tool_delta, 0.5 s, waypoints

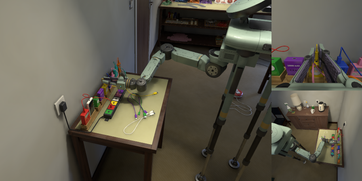R -203 739 1136, -97 3 25, 25 -2 97, 10. Base. Camera 872, 0 58 81, 100 0 0

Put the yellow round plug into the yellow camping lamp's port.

R493499499500500500490 B500500500
